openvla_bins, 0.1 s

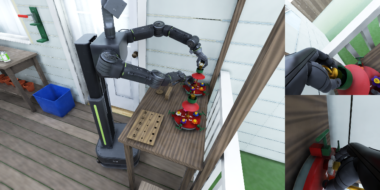R 414 -86 1270, 69 66 30, 30 -64 71, 44, tips 9 13 104, 14 69 105, 3 69 105, -10 70 102, -23 71 92. L 448 -217 1143, -1 78 63, -92 -25 29, 18, tips 12 -25 104, 20 -56 105, 5 -55 104, -8 -33 50, -18 -34 45. Base. Camera 774, 0 -78 -62

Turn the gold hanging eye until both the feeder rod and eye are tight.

128 128 128 128 128 128 144 128 128 128 128 128 128 128 128 128 128 128 128 128 128 128 128 127 128 128 157 151 11 128 128 128 128 128 128 128 128 128 128 128 128 128 127 128 128 128 128
